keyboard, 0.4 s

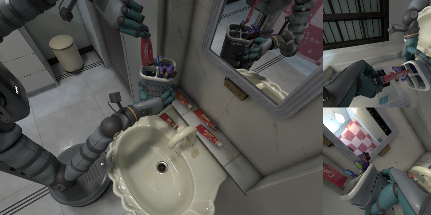R -1 473 409, 15 16 98, 99 -1 -15, 96, tips 15 -13 123, 20 107 123, 3 104 125, -13 103 122, -28 106 101. L -37 268 425, 80 56 23, -30 3 95, 6, tips 15 -33 124, 16 -62 125, 7 -45 65, -10 -43 58, -21 -41 53. Camera 1554, 3 83 55, 100 -3 0

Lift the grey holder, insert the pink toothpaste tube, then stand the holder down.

R> a5 f2 w9 q2 x8 little 0 -1 1 L> s1 x6
